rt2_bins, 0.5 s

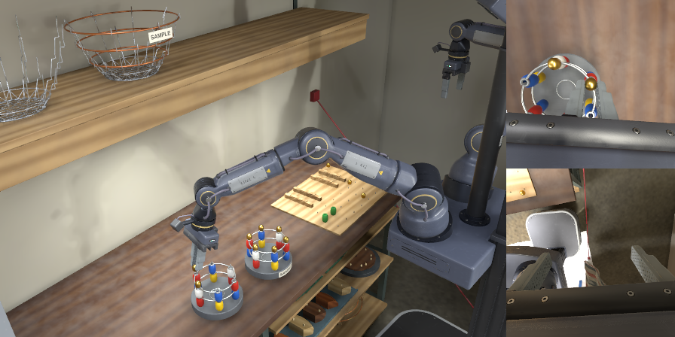R 278 -375 378, 0 0 -100, 0 -100 0, 110. L 445 734 127, 3 25 -97, 99 -12 0, 15. Base. Camera -429 1287 993, 65 -59 -48, -69 -73 -4

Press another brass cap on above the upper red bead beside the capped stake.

0 128 128 128 128 128 128 0 128 128 122 128 128 128 255 128 128 128
